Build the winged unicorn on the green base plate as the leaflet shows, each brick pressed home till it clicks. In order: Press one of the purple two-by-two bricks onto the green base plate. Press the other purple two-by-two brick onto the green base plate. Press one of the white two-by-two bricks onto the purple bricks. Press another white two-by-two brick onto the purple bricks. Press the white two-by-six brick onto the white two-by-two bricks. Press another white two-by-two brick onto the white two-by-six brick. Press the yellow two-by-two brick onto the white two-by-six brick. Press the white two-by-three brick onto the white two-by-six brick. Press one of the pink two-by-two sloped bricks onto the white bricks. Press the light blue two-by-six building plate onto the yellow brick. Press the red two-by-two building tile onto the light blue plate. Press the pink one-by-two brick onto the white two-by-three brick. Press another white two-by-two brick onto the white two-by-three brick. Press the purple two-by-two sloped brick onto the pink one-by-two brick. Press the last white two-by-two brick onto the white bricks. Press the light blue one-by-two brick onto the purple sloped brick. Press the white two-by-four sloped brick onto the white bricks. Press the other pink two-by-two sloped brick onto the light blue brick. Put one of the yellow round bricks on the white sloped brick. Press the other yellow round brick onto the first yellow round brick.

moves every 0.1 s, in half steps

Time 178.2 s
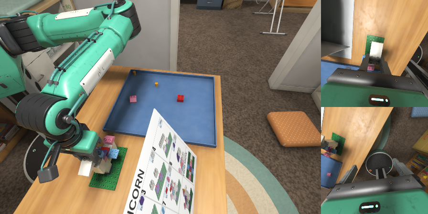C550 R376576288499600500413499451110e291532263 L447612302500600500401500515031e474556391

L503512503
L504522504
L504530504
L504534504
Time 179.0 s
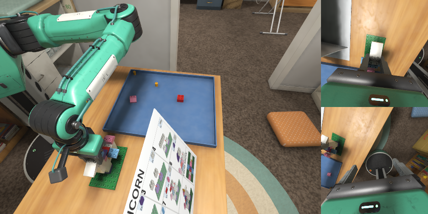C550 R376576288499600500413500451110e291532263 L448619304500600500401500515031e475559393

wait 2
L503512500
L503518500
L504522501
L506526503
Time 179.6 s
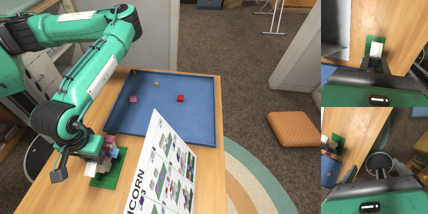C550 R376576288499600500413500451110e291532263 L448620304500600500401500515031e475560393

hold
L504524504
hold
hold
L504518501e498492496
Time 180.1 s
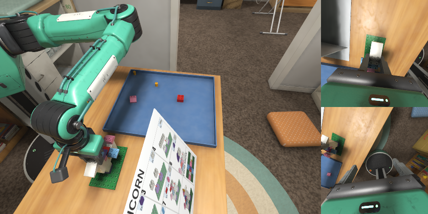C550 R376576288499600500413500451110e292532263 L448620304500600500401500515031e475560393

L504514501
L503510500
L503506500501500501510
L503506500501500501509
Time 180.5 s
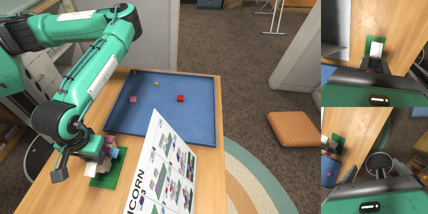C550 R376576288499600500413499451110e292532263 L448620304499600500401499515036e475559393

hold
L501502499
L501498499
L501486499
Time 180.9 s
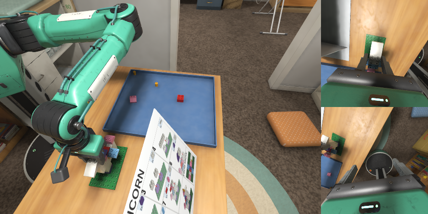C550 R376576288499600500413500451110e291532263 L448620304499600500401499515040e475559393

L503472500
L504464501500498500500
L504464504500494500506
L506474517500480500500
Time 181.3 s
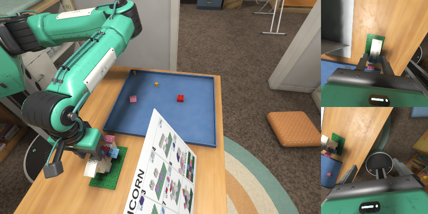C550 R376576288499600500413499451110e291532263 L448612305500600500401500513046e475556394

L510486534500462500500e501482528
L513496553500442500500
L515502566500428500500
L517510573500420500500
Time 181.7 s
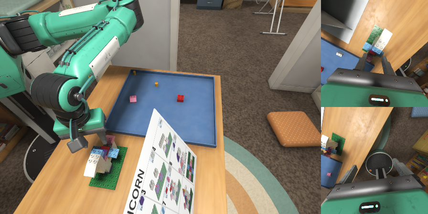C550 R376576288499600500413500451110e291532263 L450610315500600500404500472046e476556405

L518516574501416501500
L518522577501416501500e500512574
L518526577501416499500e497512579
L517528576500416500500e493518575
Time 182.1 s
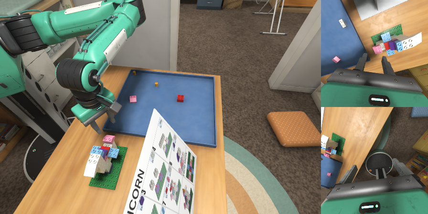C550 R376576288499600500413500451110e291532263 L454614333500600500440500420046e476559423

L517532576500416500500
L517534576500416500500
L517536576501416501500
L517536576501416501500
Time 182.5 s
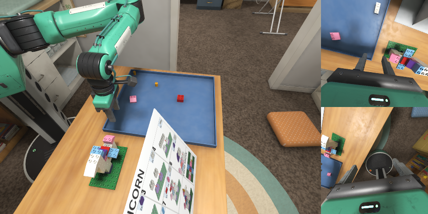C550 R376576288499600500413500451110e291532263 L457620350500600500500500400046e473566441

L517536576500416500500
L517538576501416499500
L517538576501416499500
L517536576500416500500
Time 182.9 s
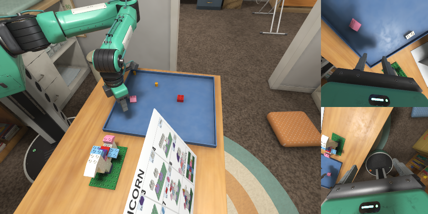C550 R376576288499600500413500451110e291532263 L460628367500600500560500420046e466573459

L518534577500416500500e449534578
L517534576500416500500e446538576
L517532570500420500500e446534567
L512524549501446501500
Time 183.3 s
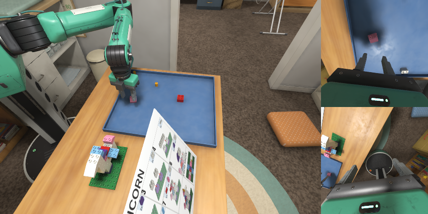C550 R376576288499600500413500451110e291533263 L463634383500600499596500472046e455580475

L506514522501474501500
L505510510501486499500
L504508507501490499500
L505508510500490500500
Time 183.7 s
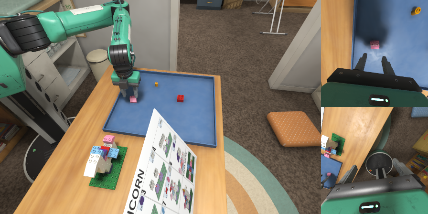C550 R376576288499600500413500451110e291533263 L464636387500600500599500487046e452581478

L505508510500488500500
L505508510500488500500
L506508511500488500500
L508506515500488500500e477544516
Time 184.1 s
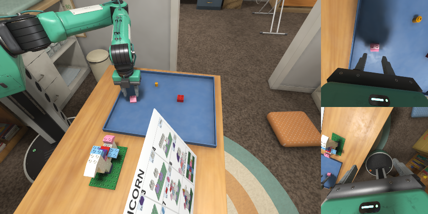C550 R376576288499600500413499451110e291533263 L465637390501600500600499496046e450582481

L506506514500488500500e472584509
L503510508500488500500e472608495
L502514507501488501500e468622484
L503516508500488503500e464618480
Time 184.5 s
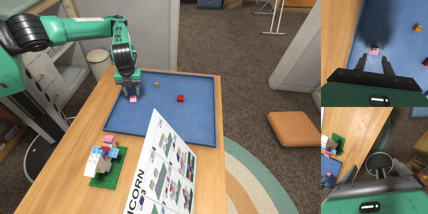C550 R376576288499600500413499451110e291533263 L465638393500600500600500506046e444603480

L503514506499490501500e468584484
L503508503500494500500e483542492
hold
hold
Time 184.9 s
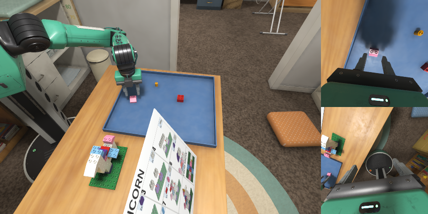C550 R376576288499600500413499451110e291533263 L465640394500600500599500511046e441615477

hold
L499522501e491490513
L496542504e485482525
L499550504e487480523
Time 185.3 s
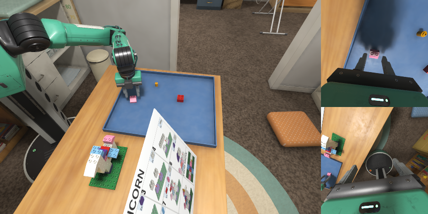C550 R376576288499600500413499451110e291532263 L465644394500600500599500511046e440612480

L501546501e491484519
L501530499
hold
hold
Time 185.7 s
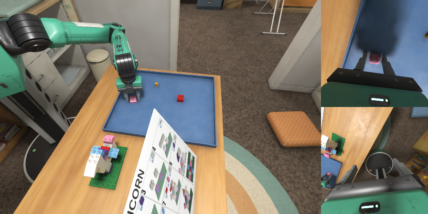C550 R376576288499600500413499451110e291533263 L464650394500600500599500511046e439610481

L503502500500500500460
L504504498500500500460
L504504498500500500464
hold
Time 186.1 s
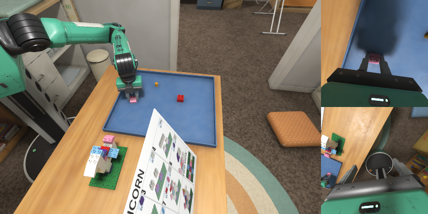C550 R376576288499600500413499451110e291533263 L465650394500600500599500511031e439610481

hold
hold
L503490500e494508500
L501474499e497512494
L501464496500502500500e503504494
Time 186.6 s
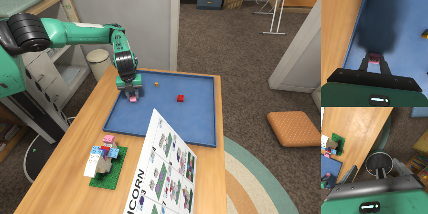C550 R376576288499600500413499451110e291533263 L465646394500600500599500511031e439611481

L501460493500506500500
L501460482500520500500e530458495
L499462466500538500500e548424490
L494464448501558501500e563396479
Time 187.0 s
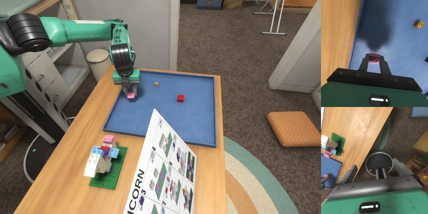C550 R376576288499600500413499451110e291533263 L464637390501600500600499495031e446601479

L492466435501572501500e568384465
L489468427499580501500e562402451
L489470424499582501500
L489470424499584501500
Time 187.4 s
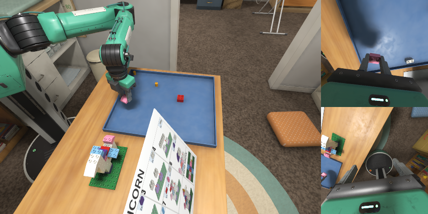C550 R376576288499600500413499451110e291533263 L461629375501600500580500440031e461580467

L490470425499584501500
L490472425500584500500
L489472424500584500500
L489472424501584501500
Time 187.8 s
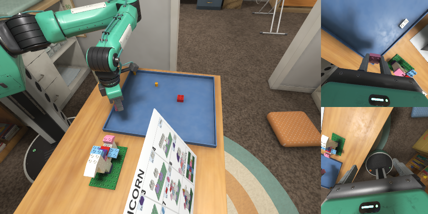C550 R376576288499600500413499451110e291532263 L458622359501600500527500404031e470569450

L490472425500584503500e524448421
L490474425499584501500e518450424
L490476425500584500500e514450420
L490478425500584500500e510456419
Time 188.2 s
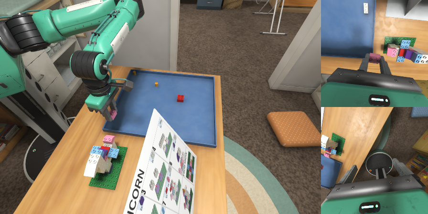C550 R376576288499600500413499451110e291532263 L455616344500600500471500404031e475558432

L490478425499584501500e506462423
L489482424499584501500e503466421
L489486424500584500500e500470421
L490492425500584500500e496472419
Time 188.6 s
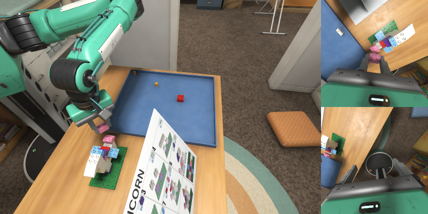C550 R376576288499600500413499451110e291532263 L451610326500600500415500448031e476551415

L490498428500584500500
L491502434500576500500
L494508442499564501500
L497516459499546501500
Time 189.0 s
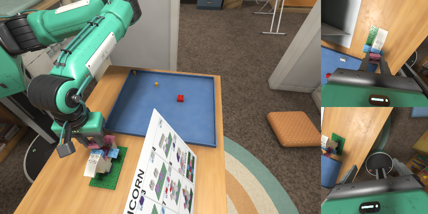C550 R376576288499600500413499451110e291532263 L449610312500600501400500497031e474549400

L498522476500528500500
L500516489500512500500
hold
hold
L503504500500500500500
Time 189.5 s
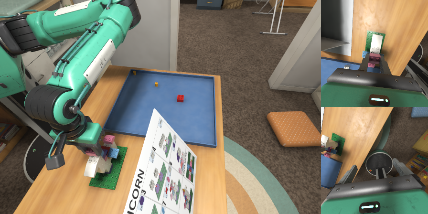C550 R376576288499600500413499451110e291532263 L448613308500600500401500515031e474550397

hold
L504506498
L504512496497500500500
L504514493
L503514494499500501500
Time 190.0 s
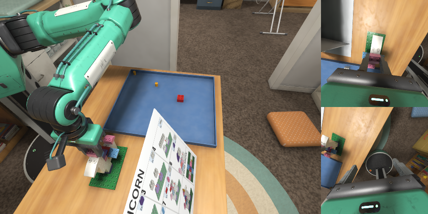C550 R376576288499600500413499451110e291532263 L448614307500600499401500515031e474551397

L501512496
hold
hold
L504512498e497488497
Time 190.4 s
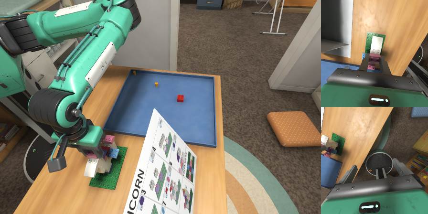C550 R376576288499600500413499451110e291532263 L448615307500600499401500515031e474551396

L503518500e498496496
L504522501e500502497
L506526500e500502497
hold
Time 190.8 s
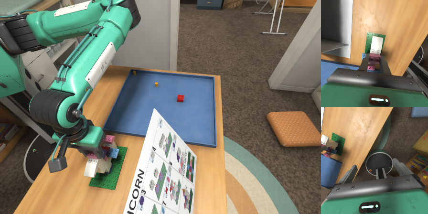C550 R376575288500600500413500451110e291532263 L448616307500600498401500515031e474551396

L506524500
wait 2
L506518500
L503514500
L503510500
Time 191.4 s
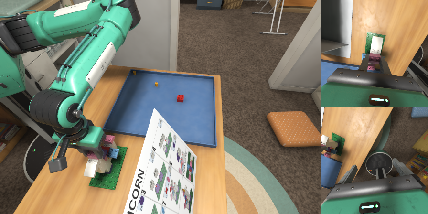C550 R376576288499600500413499451110e292533263 L448616307500600498401500515031e474551396

L503506500500500500510
L503506500500500500509
hold
L501502499
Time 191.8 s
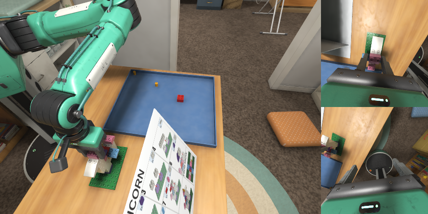C550 R376576288499600500413499451110e291532263 L448616307500600499401500515040e474551397

L501498499
L501486499
L503472500
L506464503
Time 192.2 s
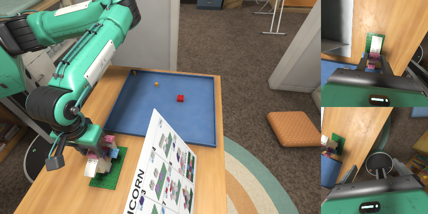C550 R376576288499600500413499451110e291532263 L448612307500600498401500515040e474550397

L507464510500498500490
L515474528501492501500
L523488552501486501500e505494554
L536502582500480500500e507508583
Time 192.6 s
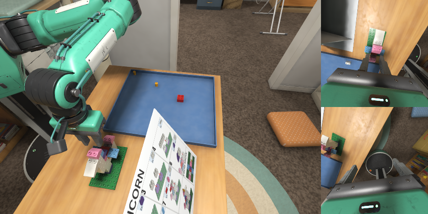C550 R376576288499600500413500451110e291532263 L451606313499600499400500509030e475549404

L546510603500474500500e505520606
L549522614501470501500
L550528617501468501500
L550536617501468501500
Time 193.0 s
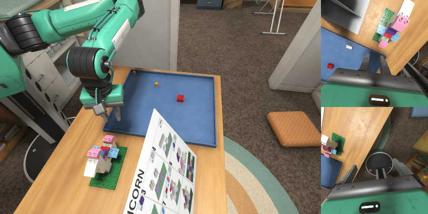C550 R376576288499600500413499451110e291532263 L461609338500600498401499487030e475557430

L551542618503470500500
L551544618503470500500
L551546618501470501500
L551548618501468501500
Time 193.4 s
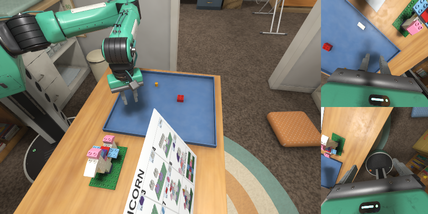C550 R376576288499600500413500451110e291533263 L472618364499600499407499465030e467572457

L550548617503468500500e437570600
L551548616503470500500
L551550616501470499500
L551548618503470500500
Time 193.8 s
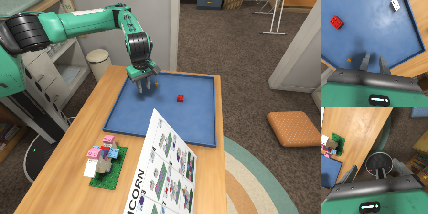C550 R376576288499600500413500451110e291532263 L481626387500600499416499446030e453586477

L551546616503470500500e427548563
L546542606501472499500
L540540589501476499500
L529534563503484500500
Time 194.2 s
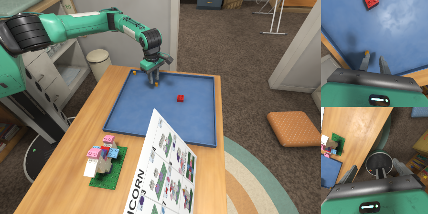C550 R376576288499600500413500451110e291533263 L492636414500600500432500427030e440593488

L518526536500490500500
L510516515
L507508504
hold
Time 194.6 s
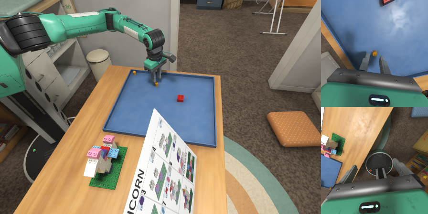C550 R376576288499600500413499451110e291533263 L494640419500600499435500424030e437594490

hold
L501504499
Le492510503
hold
hold
